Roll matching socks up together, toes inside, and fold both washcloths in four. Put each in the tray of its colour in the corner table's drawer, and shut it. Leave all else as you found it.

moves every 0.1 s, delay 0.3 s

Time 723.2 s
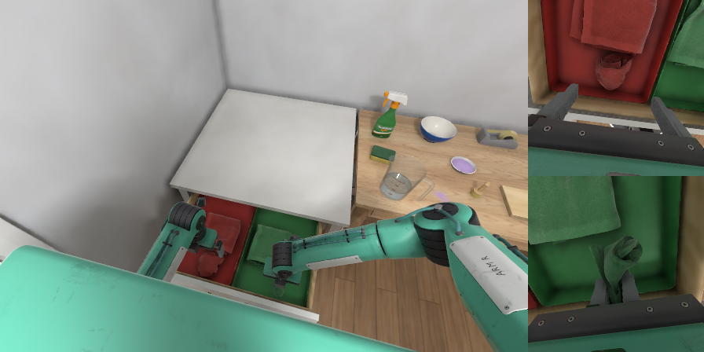C552 R513720310500600499596500473016e587608300 L449697330501600500596499472110e415651244 E514552

hold
R500499499
hold
hold
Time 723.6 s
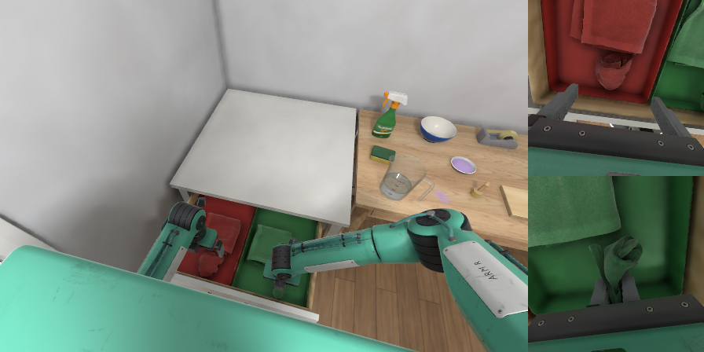C552 R513724310500600500596500473016e585611299 L449697330501600500596499472110e415651244 E514552

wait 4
R501501499
R502503499
R502506498501501500500
R503507497
R503509496
R503511497e501510492
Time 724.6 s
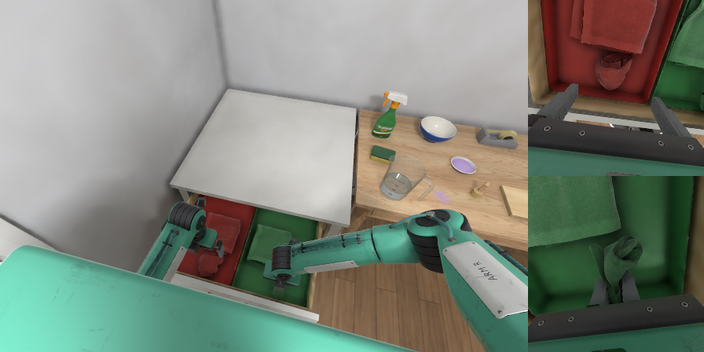C552 R513725310500600500596500473016e584611298 L449697330501600500596499472110e415651244 E514552

R500510498e500513490
R498508499e498512491
R494504500e494508495
R492502500
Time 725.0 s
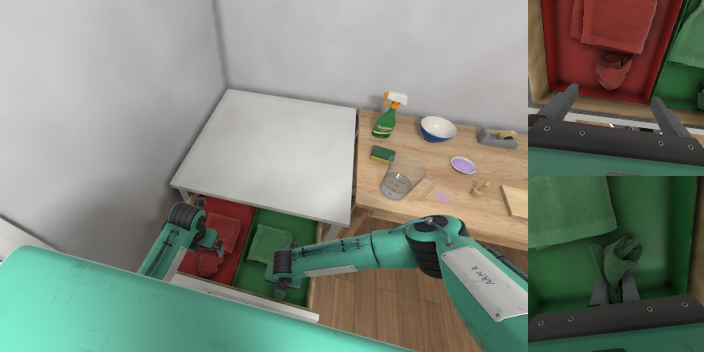C552 R514729309500600500596500472016e584615296 L449697330501600500596499472110e415651244 E514552

R493501500
R496500500
R498500500
hold
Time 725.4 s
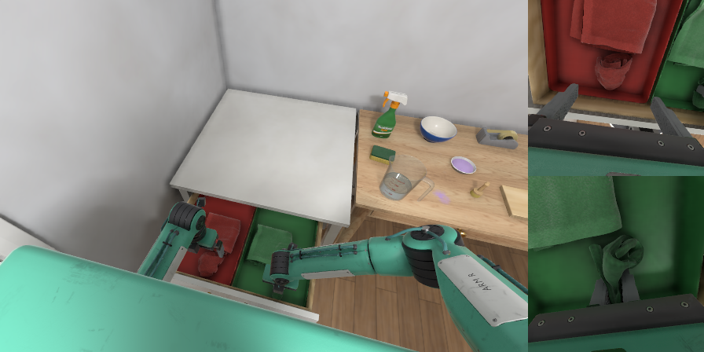C552 R512732309500600500596500472016e583618294 L449697330501600500596499472110e415651244 E514552

hold
hold
hold
hold
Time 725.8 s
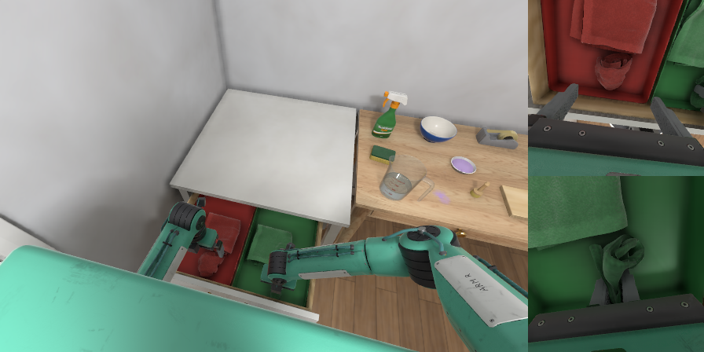C552 R510732310500600501596500472016e581619293 L449697330501600500596499472110e415651244 E514552

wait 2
R501500500500500500540
R501500500500500500540
R500500499500500500540
R500499499500500500540
R500499499500500500540
R500499499500500500534
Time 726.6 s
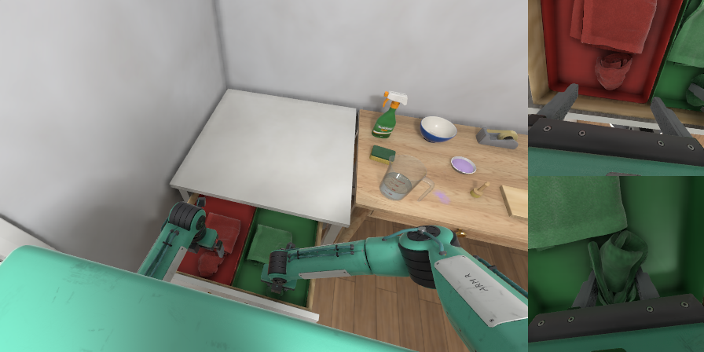C552 R511732310500600500596500472056e581619293 L449697330501600500596499472110e415651244 E514552

hold
hold
hold
hold
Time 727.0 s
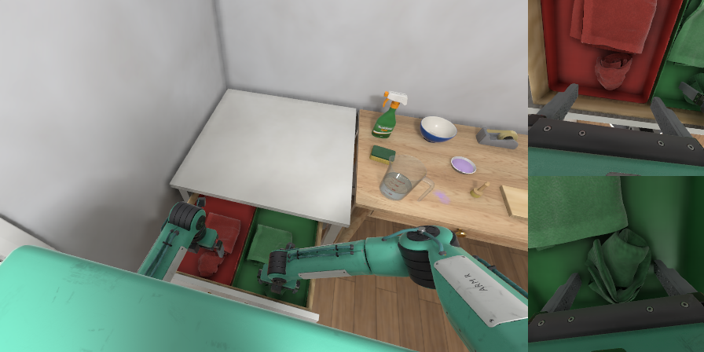C552 R510732310500600500596500472110e581619293 L449697330501600500596499472110e415651244 E514552

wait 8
R501495499
R501490499
R500485500
R500480500
R500475499e509486509
R501471499e510483510
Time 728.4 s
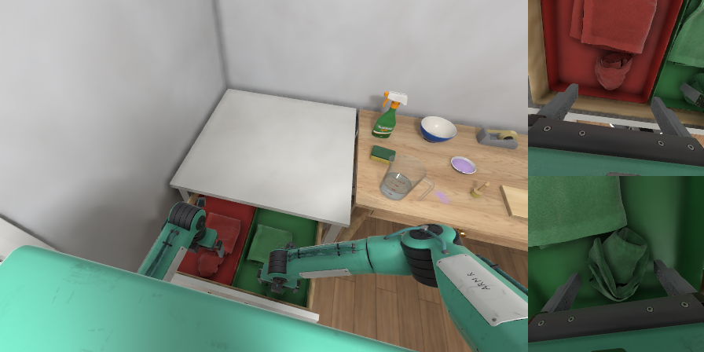C552 R511729309500600500596500472110e582618294 L449697330501600500596499472110e415651244 E514552

R500469499e510483509
R501468499e511484508
R506470499e514484506
R512473499e518483504
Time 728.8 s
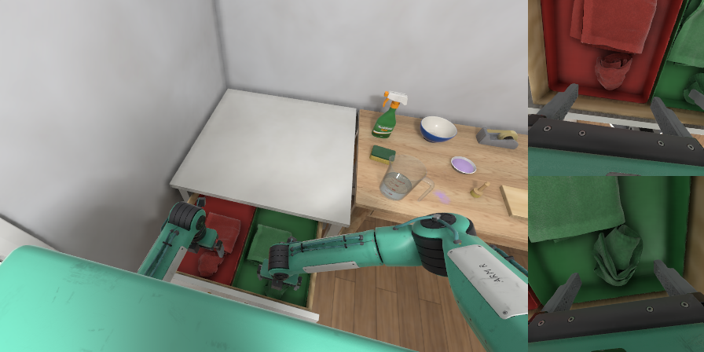C552 R511719310500600500596500472110e586612297 L449697330501600500596499472110e415651244 E514552

R519478498e522483502
R524481497
R527483497
R527483497
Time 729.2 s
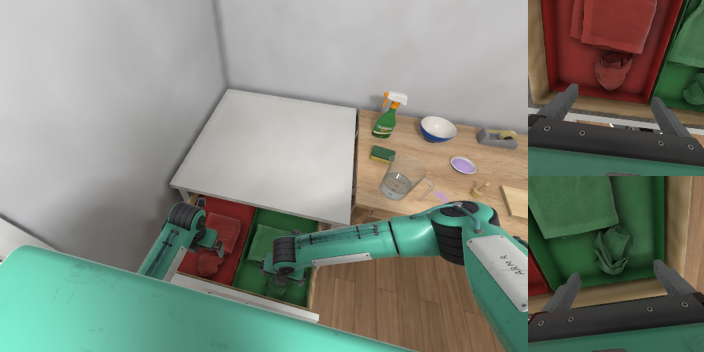C552 R514707309500600500596500472110e593605299 L449697330501600500596499472110e415651244 E514552

R526484497
R526484497e524483495
R526484497e523481495
R526484497
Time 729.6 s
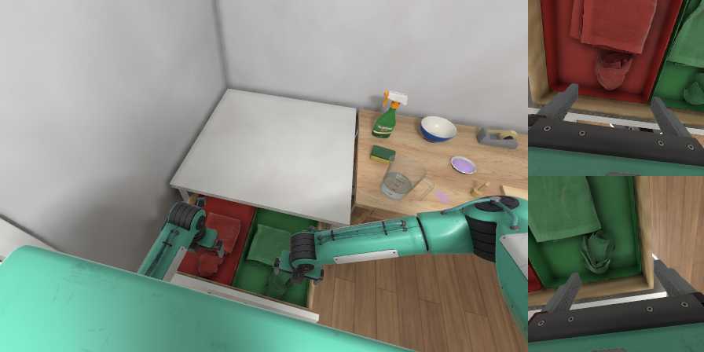C552 R525699308500600500596500472110e604599298 L449697330501600500596499472110e414651244 E514552

R523485497
R519488498
R514491498
R509494498
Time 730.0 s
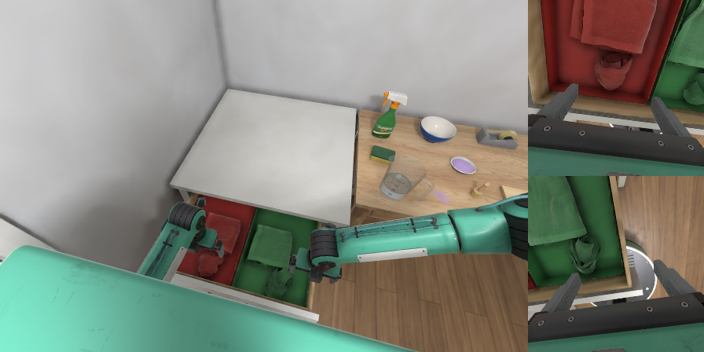C552 R536693307500600500596500472110e614592295 L449697330501600500596499472110e414651244 E514552

R505496499
hold
hold
hold
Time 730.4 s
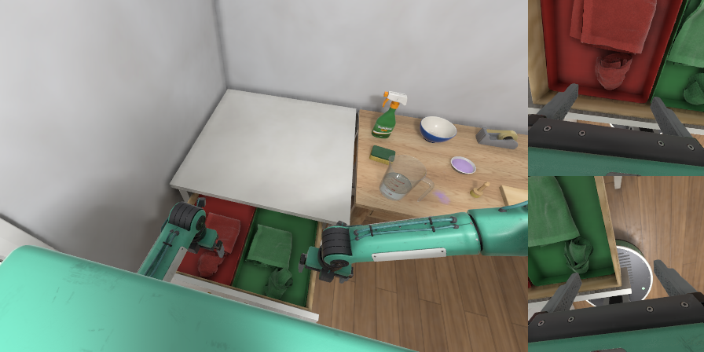C552 R541690307500600500596500472110e620588292 L449697330501600500596499472110e414651244 E514552

R497502502500502500460
R494505505500504500460
R491508508500506500460
R490510511500507500460
R486513514500510500460e484511507
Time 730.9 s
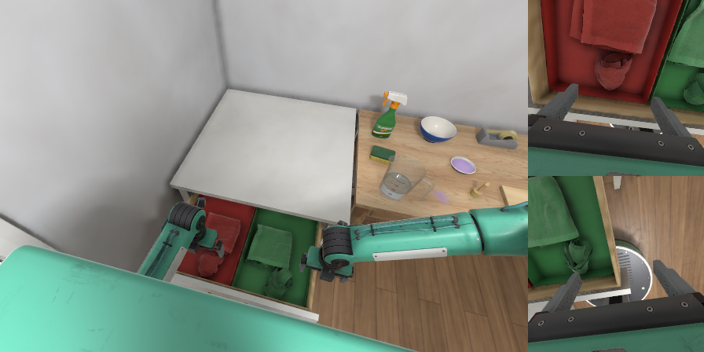C552 R541690307500600500596500471098e620588292 L449697330501600500596499472110e414651244 E514552

R484515517500512500469e480514508
R482517518500512500500e478516507
R483518518501512500500
R485520516501509500500
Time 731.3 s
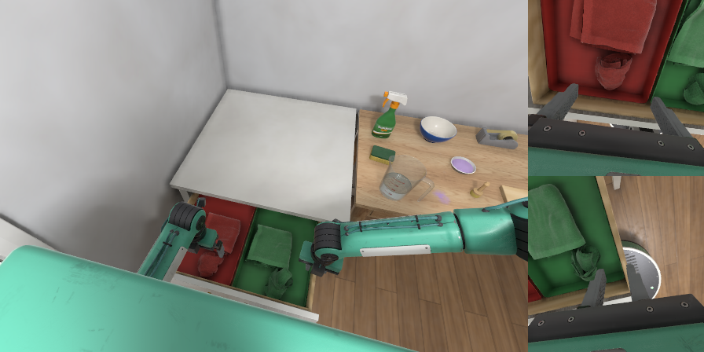C552 R537694312500600500592500461024e615592294 L449697330501600500596499472110e414651244 E514552

R487523512500505500500
R489525510500503500500
R491527509e480515501
R493528506
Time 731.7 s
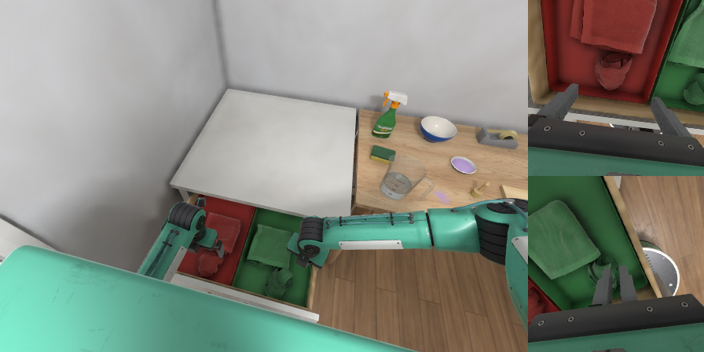C552 R530702320500600500584500446012e606599296 L449697330501600500596499472110e414651244 E514552

R496528504
R498526501
R500521500
R500515500
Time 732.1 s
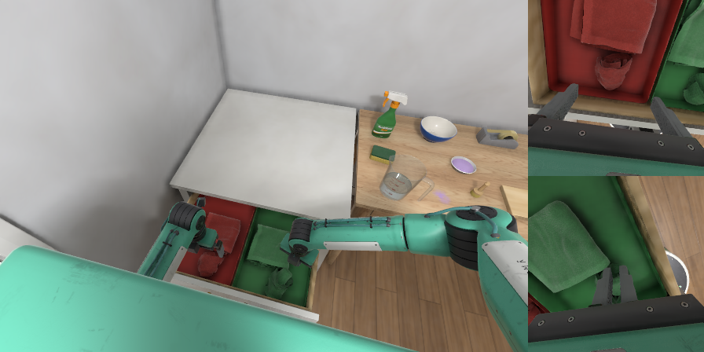C552 R526714324500600499583499444012e597606297 L449697330501600500596499472110e414651244 E514552

R500511499
R500505499
hold
hold
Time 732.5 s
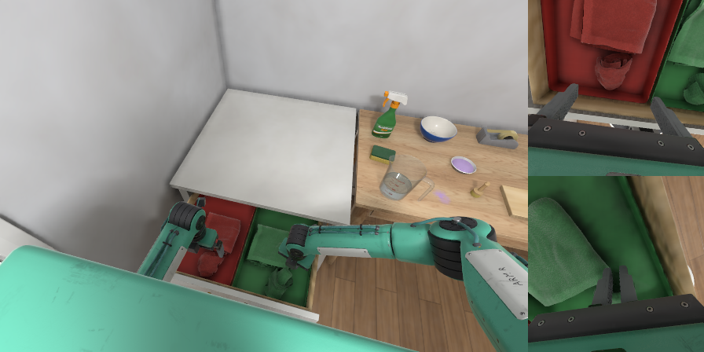C552 R525724325500600499583500444012e593612294 L449697330501600500596499472110e414651244 E514552

R500499498
R499500496e498498502
R497500494
R496500493
R495500492
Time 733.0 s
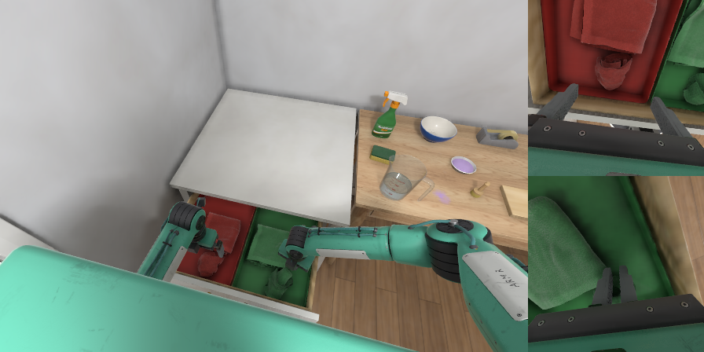C552 R525725325500600500583500444012e592613294 L449697330501600500596499472110e414651244 E514552

R495500492
R495500492
R496500492
R496500492
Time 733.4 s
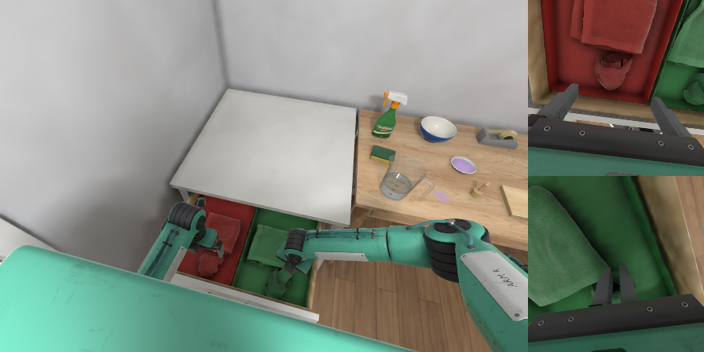C552 R523726322500600500583500444012e591613294 L449697330501600500596499472110e415651244 E514552

R496500492
R495500492
R495500493501499500500
R496500494
